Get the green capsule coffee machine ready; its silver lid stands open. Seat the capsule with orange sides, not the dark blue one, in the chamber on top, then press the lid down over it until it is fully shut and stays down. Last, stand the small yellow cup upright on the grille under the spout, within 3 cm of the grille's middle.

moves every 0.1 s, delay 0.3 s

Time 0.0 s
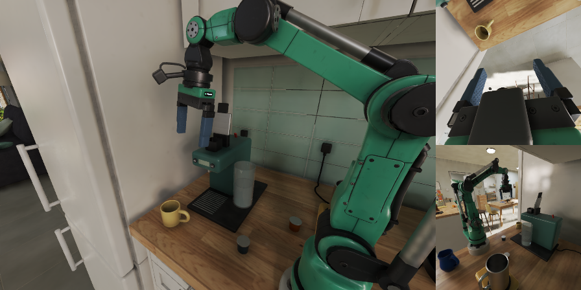C521 R487528334485599501566510426076

hold
R506504501501498500500
R516511503502495499496
R529519506504491498500
R540527508506488497493
R548532510507487496500
R552535511507488495500
R553536511506490495500
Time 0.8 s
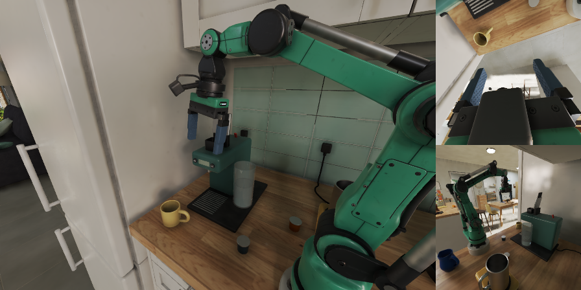C521 R496534336487599503573512433070

R553536511506492494495
R553535511505494493500
R555536511505496493497
R554535511504498493500
R554535511504499492500
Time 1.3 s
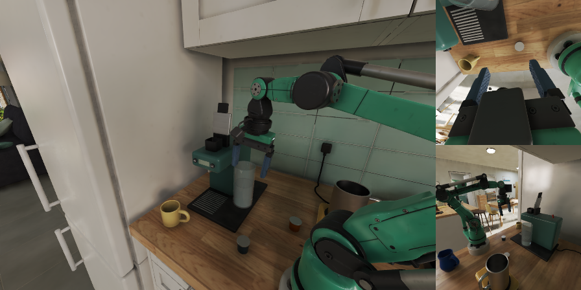C521 R522553342493599513585512449064

R553536511503499492500
R549537510502499492497
R539539509501499493500
R528541508500499495500
R517537506500499497500
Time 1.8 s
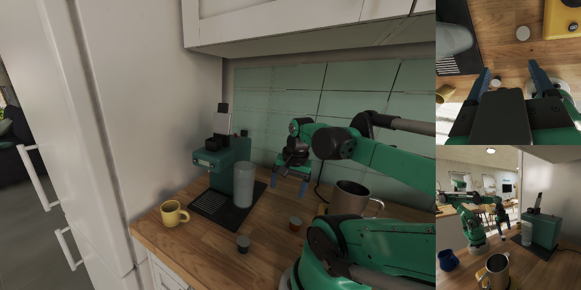C521 R550571348505598520588505453058

R509529504
R504520502
hold
R500502500
hold
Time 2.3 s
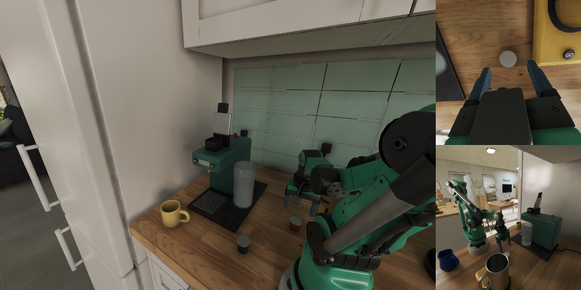C521 R561590351511597520589500454058

hold
R500506501
R500513502501499500500
R500518502
R500518502501500499500
R501514502501500499500
R501511502501500499475
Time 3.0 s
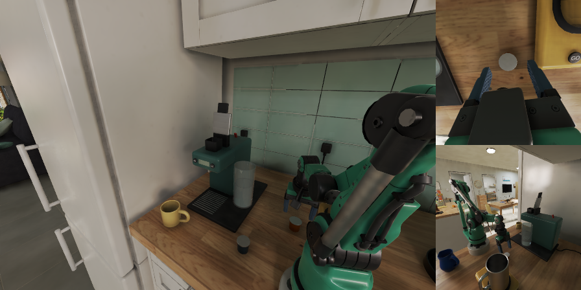C521 R561594352511597521589500455058

R500507501
hold
hold
R500500500
hold
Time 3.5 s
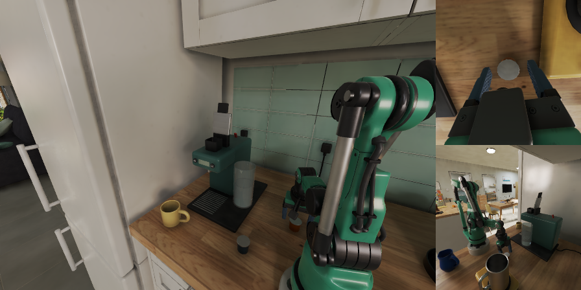C521 R561601353512597523589500455058

R500500500500500500496
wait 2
R500489501
R499477501
R496470501500498500500
R493467502500497500500
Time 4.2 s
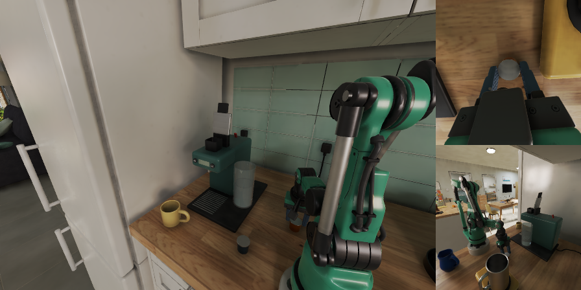C521 R561601353512597522589500455035

R488464504501495500500
R478462507501491500500
R467460510500487500500
R459458513500485501500
R457459514500485501500
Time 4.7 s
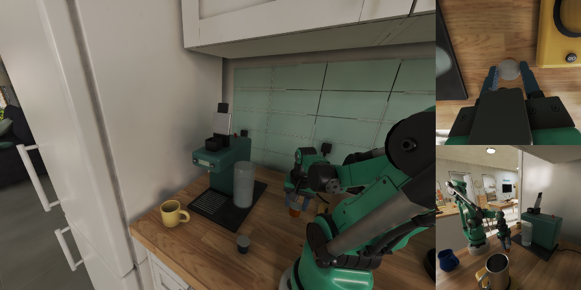C521 R558586354511597523591500459035

R455458515500486500500
R455459515500488500500
R454458515500488500500
R454458515500489501500
R456459514501492501500
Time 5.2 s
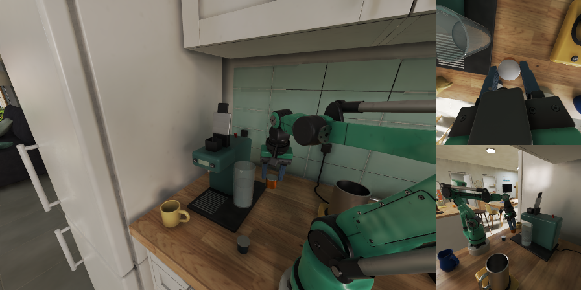C521 R538564359505597525598499482035

R456459514501493501500
R461464513500494500500
R466471514500496500500
R472480516500497500500
R478490519
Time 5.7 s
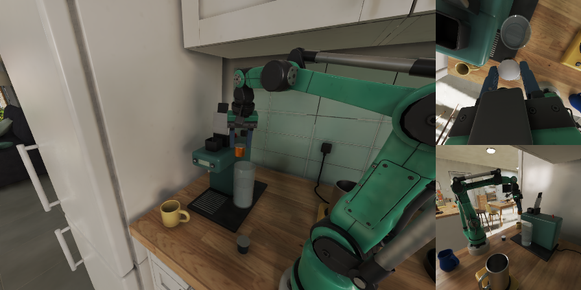C521 R514542366500597525600500499035

R484500524
R487506527
R490507524
R493506518
hold
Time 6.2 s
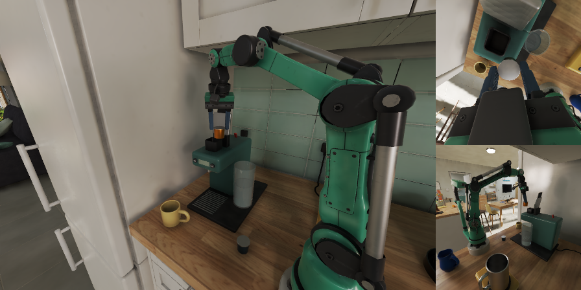C521 R501533375500597525600499504035

hold
R500500500
hold
R500502501
R498507504
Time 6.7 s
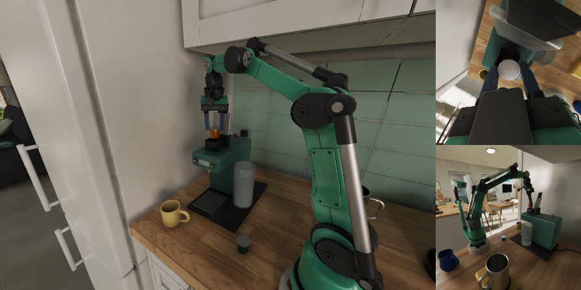C521 R497536382499597525600500504035

R498512505
R498515503
R499515501
R500513500
R501510500500500500511
R500505500
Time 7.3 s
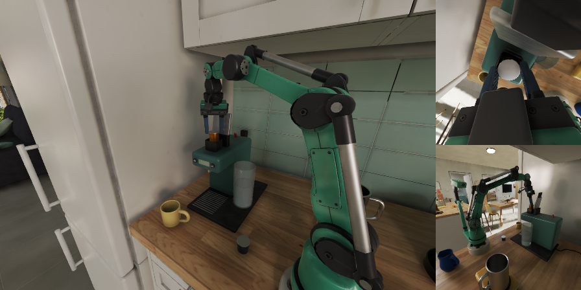C521 R497540384499597525600500503035

hold
hold
hold
hold
hold
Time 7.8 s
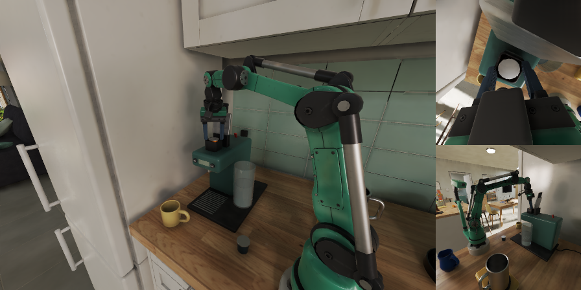C521 R497544384499597525600500504046

hold
R504489497502498501460
R509477494504494502460
R515470493510486505460
R519470495517478507460
R521472497521472509500
R520475499522471508500
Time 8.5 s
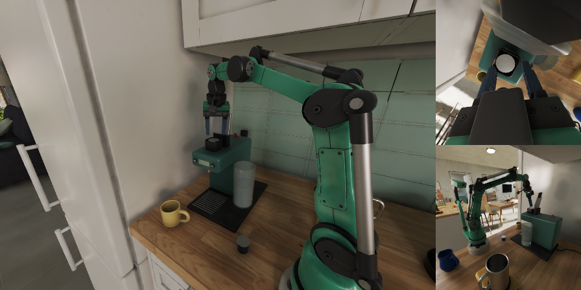C521 R499538382496596529600502510029

R521477502522472508500
R521480507519476506500
R522484518515482504500
R521489528509489502500
R515495531504494501500
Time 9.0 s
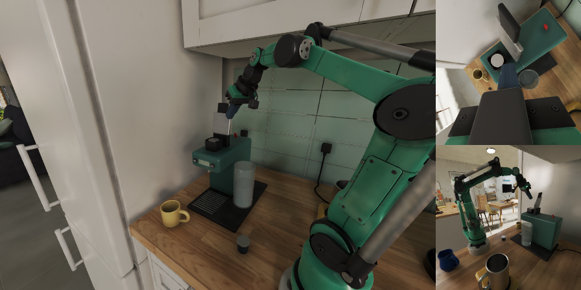C521 R510525382462577551583505556000

R506499528
R492501524
R481502519
R477501510
R479499500
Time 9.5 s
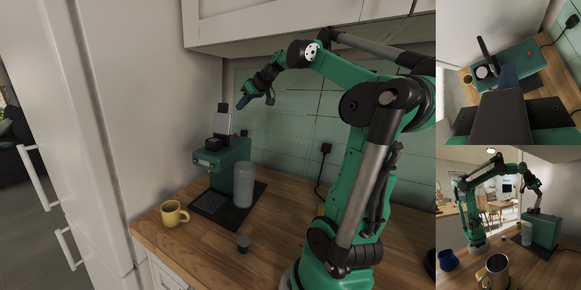C521 R516521396451570553574500568000

R481497488
R481496478
R481498472498500498500
R480502470495500496500
R480507470493500494500
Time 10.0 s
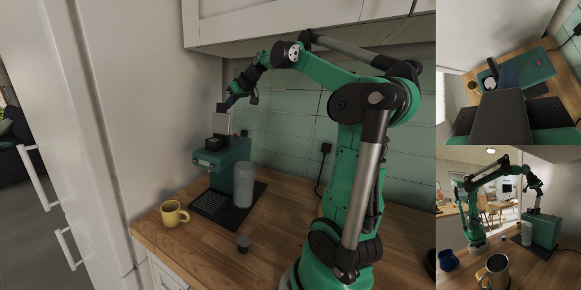C521 R506520396452570553574500567000

R481512471492500493500
R483518474492500493500
R485523477492500493500
R486528480492500493500
R489530484492500494500
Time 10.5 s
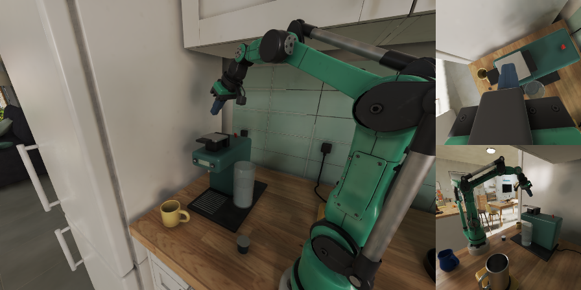C521 R496524381459579546574500567000

R493526489494499495500
R496520494495499496500
R498515497
R499511499498500499500
R500509499498500499500
